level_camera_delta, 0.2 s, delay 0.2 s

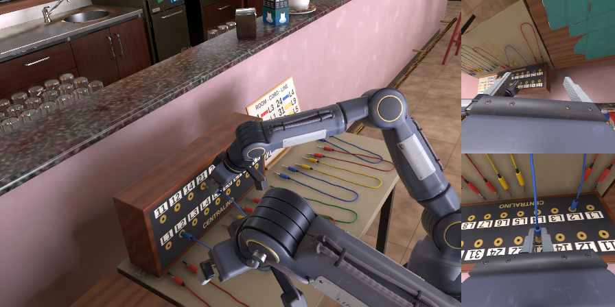R -91 657 919, -46 82 33, -58 0 -82, 12. L -30 506 495, -27 80 54, -89 0 -45, 110. Base. Camera 832, -4 51 86, 100 8 0

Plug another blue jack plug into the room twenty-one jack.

R491500507500500500488 L500500500 B500500500
